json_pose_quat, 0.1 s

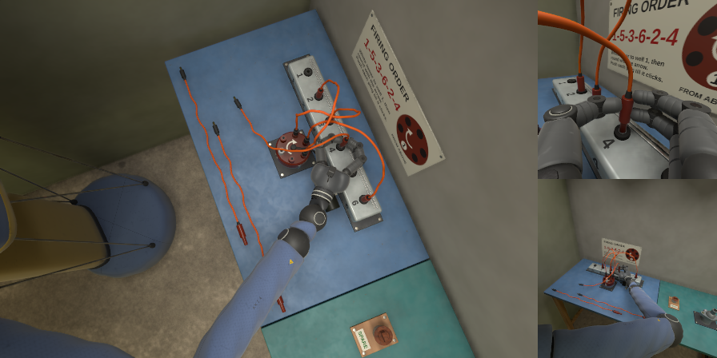R 1001 -313 114, 80 59 -11, 60 -80 6, 11, tips 0 -18 158, 15 16 159, -15 15 159. Base. Camera 651 -466 1121, 9 15 -98, 88 -48 0
{"arm": {"position": [1.001, -0.313, 0.114], "rotation": [0.189, -0.700, -0.256, -0.640], "gripper": 0.011, "thumb": [0.000, -0.018, 0.158], "index": [0.015, 0.016, 0.159], "middle": [-0.015, 0.015, 0.159]}, "base": [0.000, 0.000, 0.000]}

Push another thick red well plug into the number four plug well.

{"arm": {"position": [1.000, -0.314, 0.108], "rotation": [0.189, -0.701, -0.256, -0.638], "gripper": 0.000, "thumb": [0.000, -0.005, 0.151], "index": [0.015, 0.005, 0.152], "middle": [-0.015, 0.002, 0.153]}}
